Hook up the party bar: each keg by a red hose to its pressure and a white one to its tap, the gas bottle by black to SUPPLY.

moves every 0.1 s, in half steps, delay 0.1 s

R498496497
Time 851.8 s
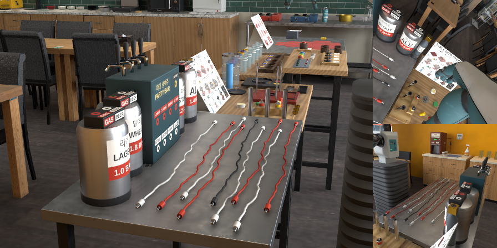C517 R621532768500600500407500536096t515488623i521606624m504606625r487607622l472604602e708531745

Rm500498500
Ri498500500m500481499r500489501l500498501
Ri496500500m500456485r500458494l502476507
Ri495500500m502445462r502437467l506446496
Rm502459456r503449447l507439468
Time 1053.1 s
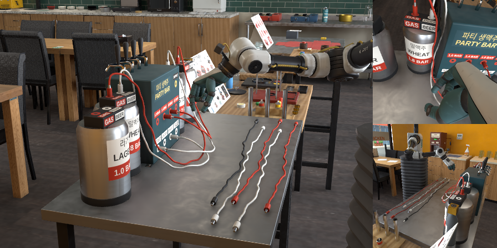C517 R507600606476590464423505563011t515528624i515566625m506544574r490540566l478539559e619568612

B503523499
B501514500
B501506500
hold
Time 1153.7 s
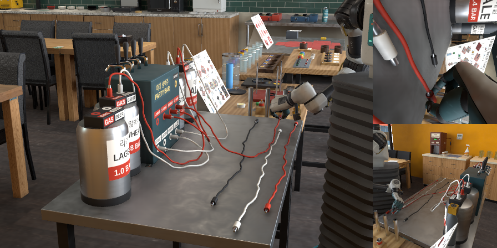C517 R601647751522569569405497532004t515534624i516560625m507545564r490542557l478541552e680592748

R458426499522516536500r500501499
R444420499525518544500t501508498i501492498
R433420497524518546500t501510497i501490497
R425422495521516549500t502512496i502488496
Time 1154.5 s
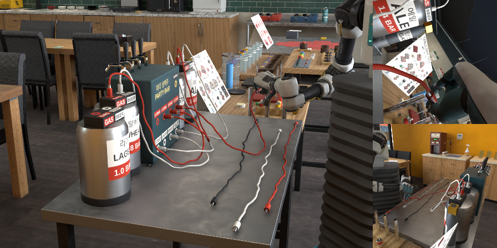C517 R572615751497557582438434543003t515534624i516560625m507545563r490543556l478542551e653603742

R398426482493504551500t502512496i502489496
R399428479484502547500t501507498i500494498
R399428476477498544500
R400430473470496542500
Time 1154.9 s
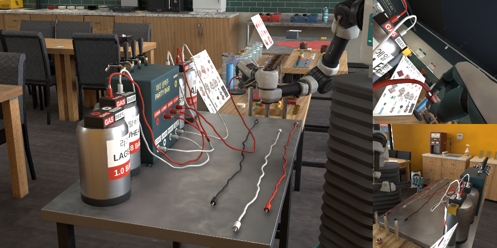C517 R549600747479559578467421551003t515534624i516560625m507545563r490543556l478542551e633605735

R402432472465492541500t502508498i501492498
R401432470461490538500t503511497i502490497
R402436472457488533500t503513496i502489496
R402444472455484530500t503515495i502487496
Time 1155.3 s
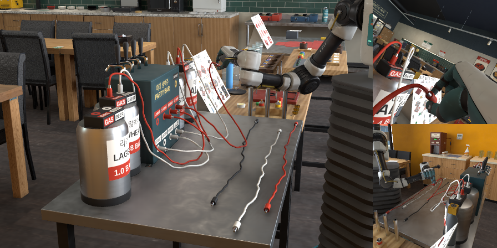C517 R526587741457569558485431571003t515534624i516560625m507545563r490543556l478542551e614602727

R403452474454484528500t503517494i502485495
R403462478453484527500t503518493i502484494
R404472483452484525500
R410488488451488524500
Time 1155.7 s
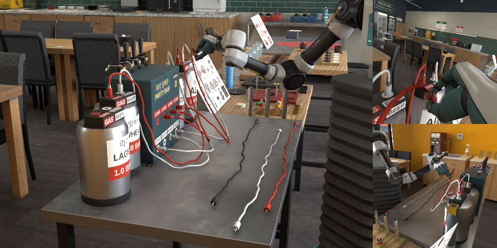C517 R504578735437573527488456589003t515535624i516560625m507545563r490543556l478542551e601594723

R417498491449492525500
R431504494451496521500
R445508496456500517500
R463508498466502513500
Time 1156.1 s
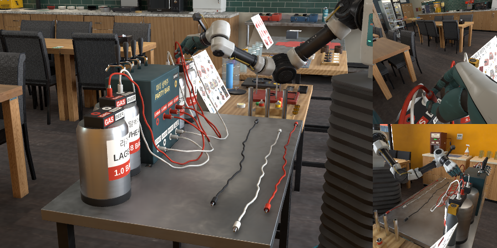C517 R486578732425566499488489599003t515535624i516560625m507545563r490543556l478542551e593588721

R478506500478502510500
R492502498t503515495i502486495
Rt501509497i501491497
Rt501507498i501493498
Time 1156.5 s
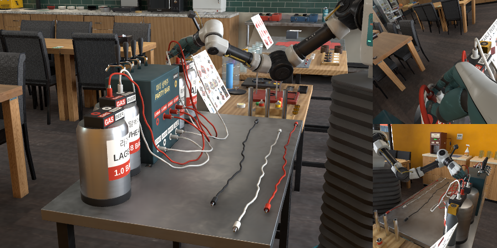C517 R481579732421561491490502599003t515534624i516560625m507545563r490543556l478542551e592587721

R502498499499500498500
hold
hold
R504496499
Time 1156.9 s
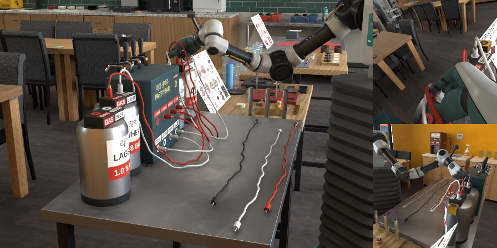C517 R481579732422561491490502599004t514534624i516560625m507545563r490543556l478542551e592587720

hold
hold
hold
hold
R495496489498500494500
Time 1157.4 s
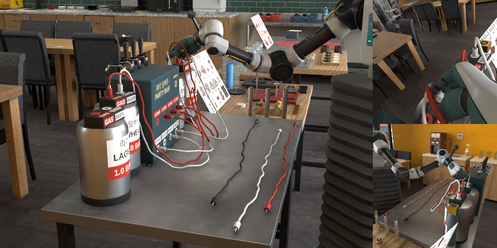C517 R481579732422561491490502599004t514534624i516560625m507545563r490543556l478542551e592587721

R487498477497500488500
R483502468495500482500
R482506466494498477500t502510497i502490497
R488508475495498482500t502508498i501492498
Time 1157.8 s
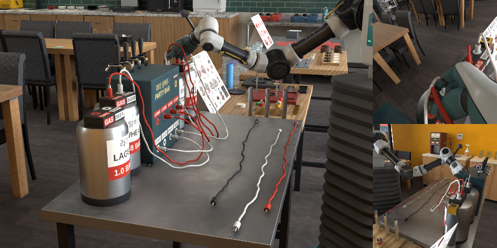C517 R477581726430570488490507599003t514534624i516560625m507545563r490543556l478542551e586583711

R496512486497500488500
Rt502509498i502490497
Rt502511497i502487496
R503496498t502510497i502489496
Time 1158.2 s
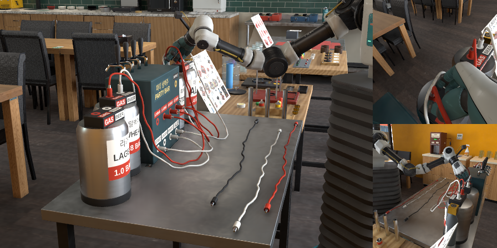C517 R477583725434574487491509599003t514535624i516561626m507545563r490543556l478542551e584581708

Rt502508498i501491497
hold
hold
hold
hold
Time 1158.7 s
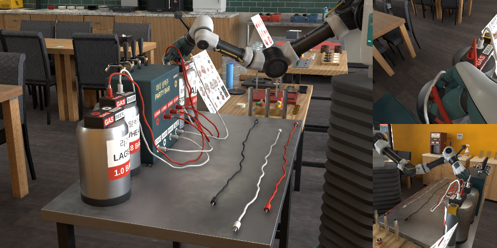C517 R477583724434574487491509599003t514535624i516561625m507545563r490543556l478542551e584581708

hold
hold
hold
hold
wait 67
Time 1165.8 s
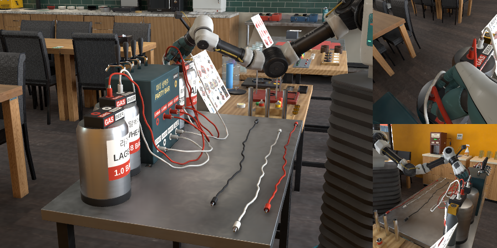C517 R477583724434574487491509599003t514535624i516561625m507545563r490543556l478542551e584581708

hold
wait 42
R502494496502500489500
R502494496504500481500
R503494493504500478500i501490497
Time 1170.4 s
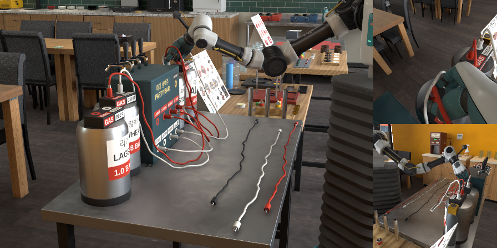C517 R477583724439579488491508599003t514535624i516561625m507545563r490543556l478542551e582578706

R503496493504500478500t502511497i502488497
R502496496503500486500t502513496i502486496
R504496499t502515495i502484494
Rt502513496i502485495
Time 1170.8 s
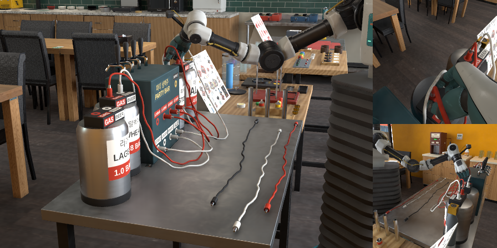C517 R477584724448585490492507599002t514535624i516561626m507545563r490543556l478542551e579574703

Rt502508498i501490497
hold
hold
R504494499
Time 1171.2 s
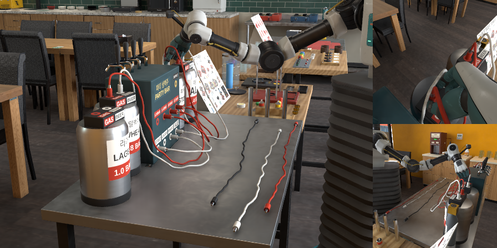C517 R477584724448585490492507599003t514534624i515561626m507545563r490543556l478542551e579574703

R506494501
hold
hold
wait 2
R500496500
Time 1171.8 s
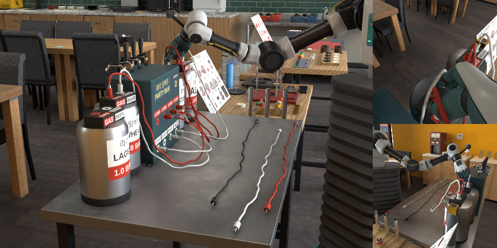C517 R478583724448585490492507599003t514534624i515560626m507545563r490543556l478542551e579574703

R499496503
R499496503
hold
R502498499
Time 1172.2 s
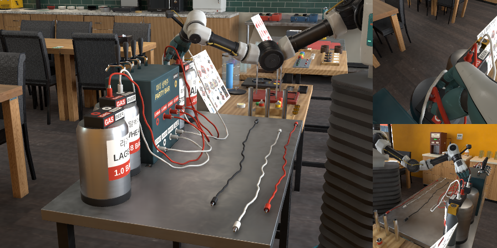C517 R477584725448585490492507599003t514534624i515560626m507545563r490543556l478542551e579574703

R503500498
R503502498
R504502499
R504502499
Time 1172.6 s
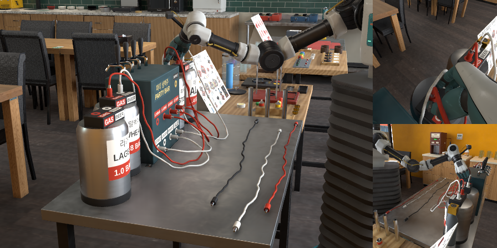C517 R477585725448585490492507599003t514534624i515560626m507545563r490543556l478542551e579574703

hold
hold
hold
R501496497
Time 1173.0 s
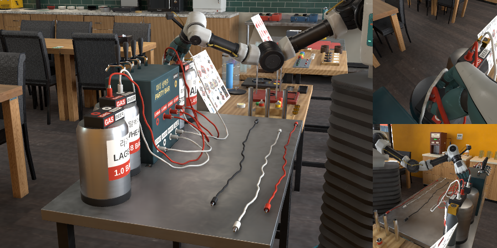C517 R477585725448585490492507599003t514534624i516560625m507545563r490543556l478542551e579575703

R499496498
R499498498
hold
R503500498
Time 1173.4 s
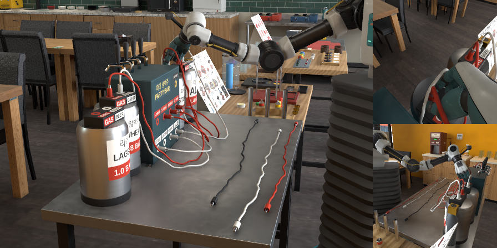C517 R476585724448585490492507599003t514534624i516560625m507545563r490543556l478542551e579574703

Rt502511497i502489497
R503502498503500501500t502513496i502487496
R502504499t502515495i502486495
R503508498503500501500t502517494i502484494
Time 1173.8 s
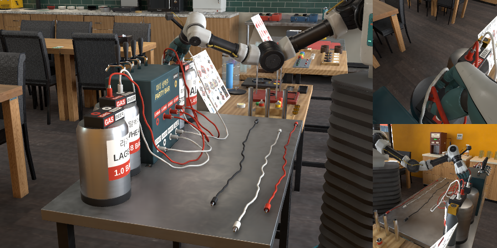C517 R476586724448585491492506599003t514534624i516560625m507545563r490543556l478542551e579575703

R503512498t502518494i503482494
R502514496502500499500t502519493i503482493
R501516497503500498500
hold
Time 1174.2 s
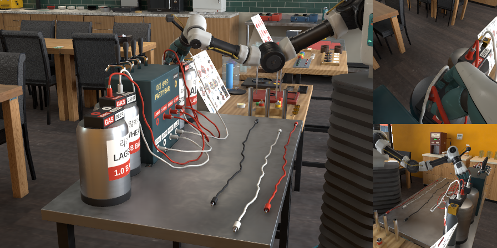C517 R477587724447585492492504600003t515534624i516559625m507545563r490543556l478542551e579575702

R503508498
R502500499497500499500
R502494499494500499500
R502492499
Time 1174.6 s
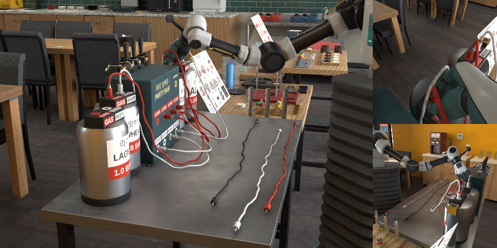C517 R477587724448585491492505600003t514534624i516559625m507545563r490543556l478542551e579575702

hold
Rt502514496i502487496
Rt502509498i502492498
hold
hold
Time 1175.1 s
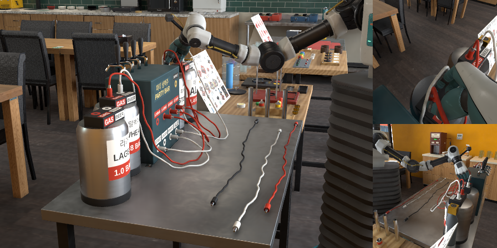C517 R477587724448585491492506600003t514534625i516560626m507545563r490543556l478542551e579575702

Rt502508497i501492497m499500501l501499500
R504494499501500502500t501503499i500496499m500498503r500499504l501498502
R504484499504500509500t501498499i499502499m500500506r500496505l501498506
R504472499508500519500t501496500i499503500m500499506r500498505l501498507
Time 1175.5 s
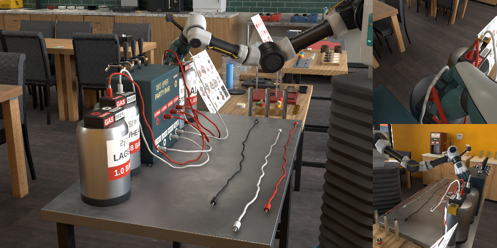C517 R477586724446584492492505600004t514533624i516561626m507543566r490541559l479540554e580576703

R504468499508500523500t501496500i499503500l500499505
R507472500507500522500m500500502r500500502
R504482499504500514500m500500502r500500502l500500502
Rm500500502r500500502
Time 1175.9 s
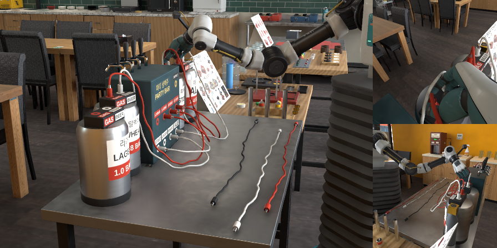C517 R477581725435575496492498600009t515529624i515564626m507543570r490540563l478539559e583581705

Rt501499500m499500502r500500502
R503494498m499500502r500500502
Rm500500502
Rt501500500m500500502
R506496498
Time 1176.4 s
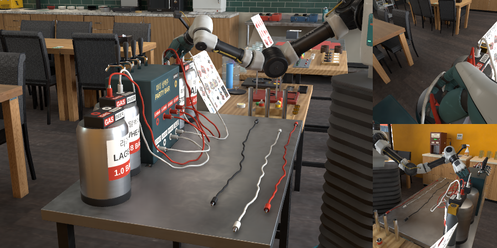C517 R477581724434575496492498600010t515529624i515564626m506543573r490540566l478539560e583581705

R508498497t501504500i501494500
Rt500504500
Rt500504500i501494500
Rt500504500i501494500
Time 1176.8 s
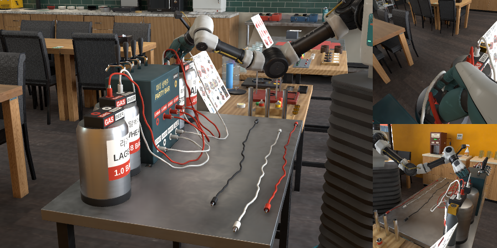C517 R477581724434575496492498600003t515533624i516558626m506543574r490540566l478539560e583581705

Rt500504500i500494500
Rt500504500i500494499
Rt500502500i500497499
R504496499t500506498i501492497l500500499
Rt501512496i502486495m500500497r500500498l501500497
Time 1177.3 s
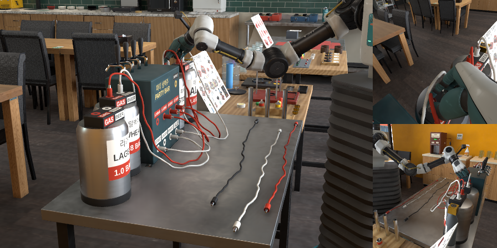C517 R477581724434575496492498600000t515535625i516555626m506543574r490540566l478539560e583581705

Rt501516494i503482493r500500497
Ri503482493m500500497
R500496500t501517494m500500497r500500497l501500497
R498498501m500500497r500500497
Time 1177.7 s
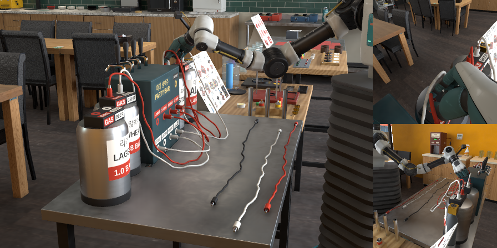C517 R477581724434575496492498600000t515535624i517553626m506543571r490540563l479539557e583581705

Ri502483493m500500497
R500500500t501517494m500500497r500501497l500500498
R500508500
R503516501t501514495i497487494m500500497r500501497l500500498
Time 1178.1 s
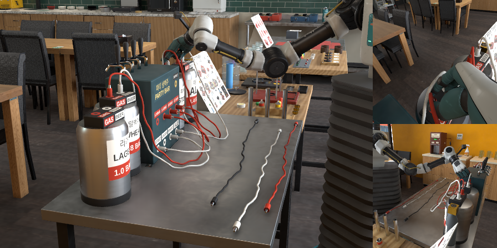C517 R476581724434575496492498600000t515537624i523550625m506543567r490540559l479539554e583581705

R503524501t501515495i496486494m500500497l500501498
R501532502t501516494i497485493r500501498
R501538502m500501498
R500542500r500501499l500501499
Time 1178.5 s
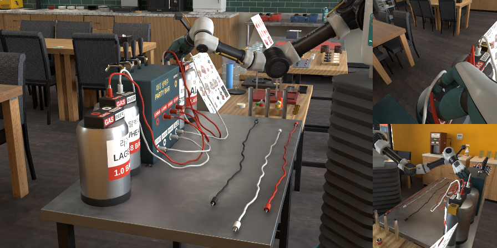C517 R477582724433574496492498600000t516537624i522550625m506543564r490541557l479540552e584582706

R500536500i497485493m500501499r499501499
hold
hold
R503530501
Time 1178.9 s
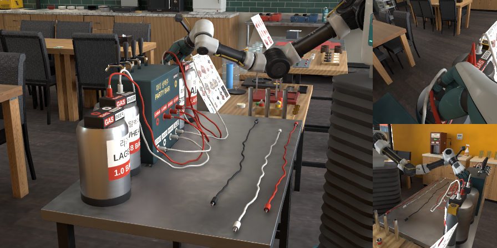C517 R476584724432574496492498600000t518538623i520550625m506545563r490542556l478541551e584582706

hold
R504526499
R504520499
R504510499
R503502498
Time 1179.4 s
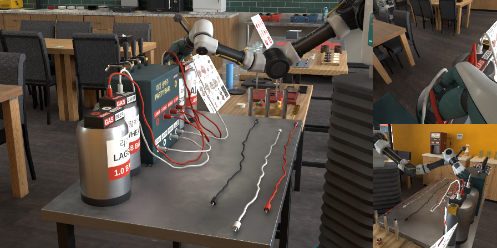C517 R476584725433574496491498600000t518538623i520550625m506545563r490542556l478541551e584582706

R503496498t499515495r500501500l500501500
R504494499t499509497i499490495m500500503r500500501l500500501
Rt499499500i498502499m500499506r500499506l501498506
Rt498493501i497512501m500501508l501498505
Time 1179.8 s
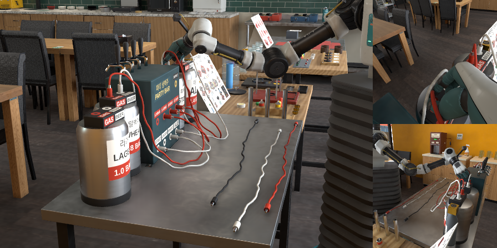C517 R476583725434575496492499600000t516538623i517551625m506544565r490542558l478541553e583581705

Rt499492501i498514501m500499508r500499504l501498506
Rt498491501i497514500r500498504l500499504
Rt499493501i499506500m500499503
Rt499495500i499501500r500500502
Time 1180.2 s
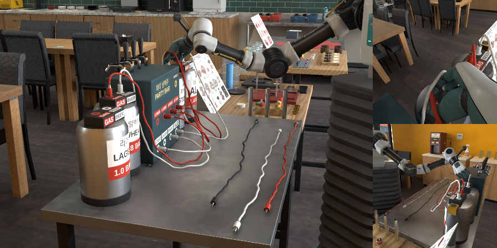C517 R476583725434575496492498600010t515529624i515565625m506543574r490539564l478539559e584581705

R505494497t500495500i500501500m500500501r500501502
R521488498
R540480502502500499500t500496500
R564474505511496495500
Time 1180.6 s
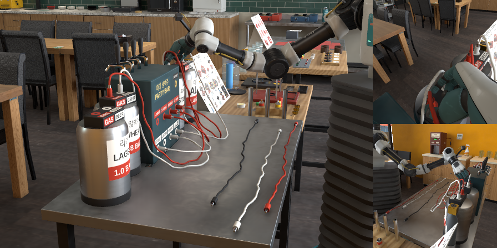C517 R480582725435576496492498600014t515525624i515566625m506543574r490540566l478539559e585583707

R585476508522494493500t500502500
R599494511532492486500
R607514515539490479500t501503500
R610530517540488473500t500502500
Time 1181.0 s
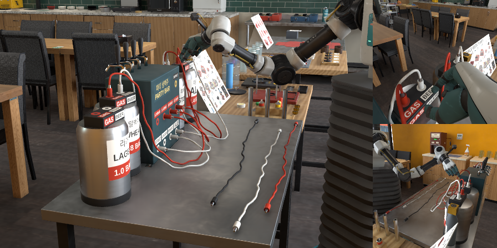C517 R500581728442581509485478596013t515527624i515566625m506543574r490540566l478539559e596593717

R609536518539490472500
R608540517538490470500
R608542517536490471500
R608542517535490469500
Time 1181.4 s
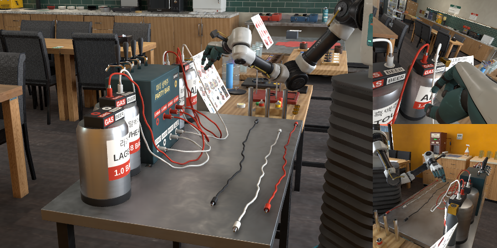C517 R523590732458586528471458586012t515528624i515566625m506543574r490540566l478539559e613600729

R606540518532490469500
R596538517529490471500
R585534515525492473500
R564524510519494478500
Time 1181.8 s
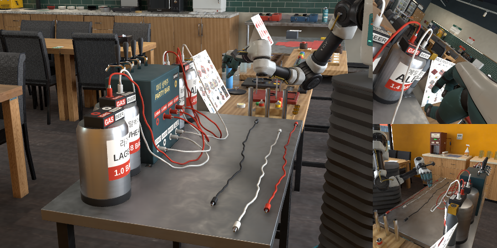C517 R544599737473585544455448573012t515528624i515566625m506543574r490540566l478539559e629601740

R542514505512496485500
R520506501
R506500498501500497500
hold
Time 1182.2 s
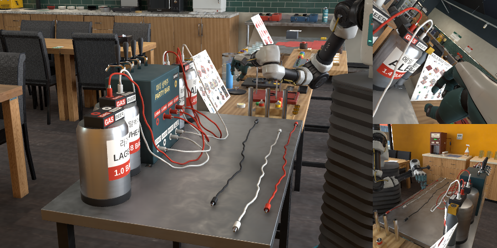C517 R550601738478585548450448569012t515528624i515566625m506543574r490540566l478539559e633601742

hold
hold
hold
R499498496
hold
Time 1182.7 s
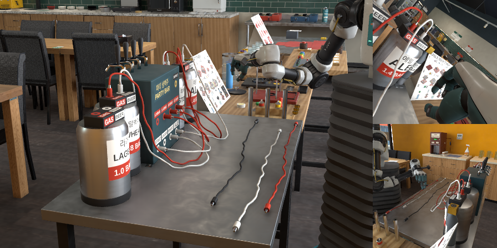C517 R550601738478585548450448569012t515528624i515566625m506543574r490540566l478539559e633601742

R499498496
hold
hold
hold
R501498497 B502502500
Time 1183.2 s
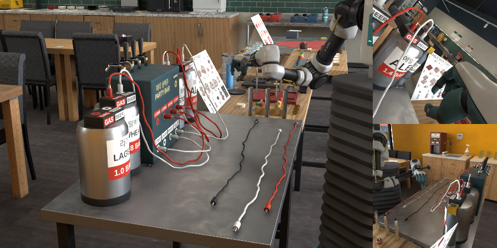C517 R550601738478585548450448569012t515528624i515566625m506543574r490540566l478539559e633601742

B510510499
B521522498
B531532497
B537538497
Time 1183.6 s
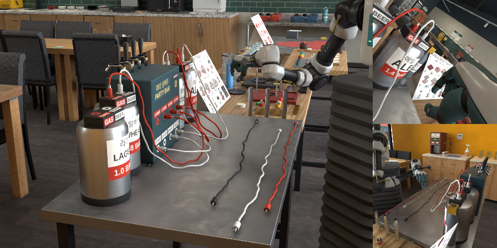C517 R548601732478585548450448570012t515528624i515566625m506543575r490540566l478539559e630602729

B539540496
B537537496
B532532497
B523523498
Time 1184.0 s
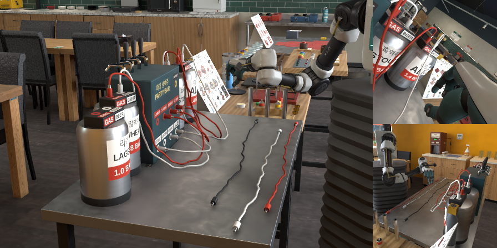C517 R541601708479585549451448570012t515528624i515566625m506543574r490540566l478539559e624601710

R504498507500500500500 B511512499
hold
hold
R502498503
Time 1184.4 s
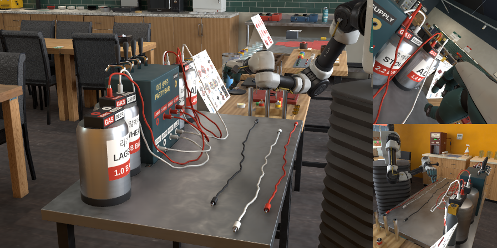C517 R540601703479585549451448570012t515528624i515566625m506543574r490540566l478539559e623600707

hold
hold
hold
hold
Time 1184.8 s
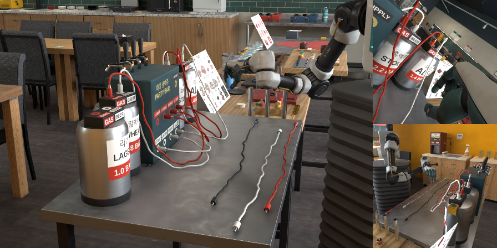C517 R540601704479585549451448570012t515528624i515566625m506543574r490540566l478539559e623601706

hold
R504498499
R520506501506498494500
R539516505510496486500
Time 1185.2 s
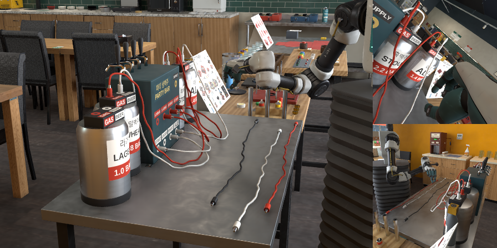C517 R540601704479585549451448570012t515528624i515566625m506543574r490540566l478539559e624601706

R566530511514492478500
R587542518519490471500
R598552521519488463500
R601560521518486459500
